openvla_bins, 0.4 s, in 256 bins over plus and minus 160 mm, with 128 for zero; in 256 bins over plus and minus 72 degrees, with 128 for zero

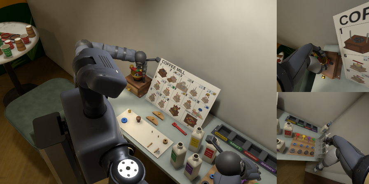R 346 302 829, 1 72 70, 91 -29 28, 96, tips 15 -12 123, 21 106 124, 4 106 125, -13 107 122, -28 104 102. L 37 -126 1524, 2 72 69, -8 69 -72, 27, tips 15 -26 124, 23 -68 125, 6 -68 125, -10 -40 66, -22 -39 60. Base. Camera 1939, -1 -72 -70

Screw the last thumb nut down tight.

128 128 128 128 128 128 255 128 128 128 128 128 128 128 128 128 128 128 128 128 128 128 129 127 128 128 77 79 72 128 128 128 128 128 128 128 128 128 128 128 128 128 128 128 128 128 128
